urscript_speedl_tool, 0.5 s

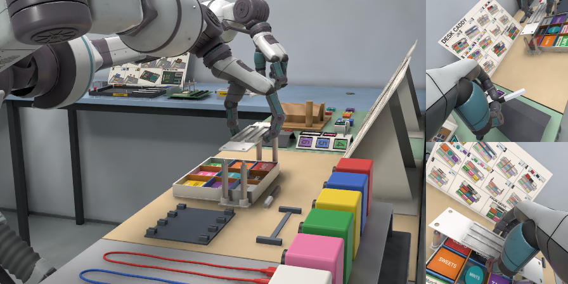R 83 280 1255, 0 100 0, 94 0 -35, 53, tips 21 20 153, 34 93 155, 9 93 154. L 162 253 1672, 0 100 1, -57 -1 82, 0, tips 24 -45 133, 28 -69 136, 9 -56 80. Base. Camera 406, 0 23 97, 100 2 0

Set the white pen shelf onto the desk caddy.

speedl(in_tool([0.001, -0.001, 0.007, 0.00, 0.00, 0.00]), a=5) # right
rq_move(174) # right
set_thumb([0.000, 0.000, 0.000]) # right
set_index([0.000, 0.000, 0.000]) # right
set_middle([0.000, 0.000, 0.000]) # right
speedl(in_tool([0.000, 0.000, 0.000, 0.00, 0.00, 0.00]), a=5) # left
rq_move(255) # left
set_thumb([0.000, 0.000, 0.000]) # left
set_index([0.000, 0.000, 0.000]) # left
set_middle([0.000, 0.000, 0.000]) # left
set_base([0.000, 0.000, 0.000])
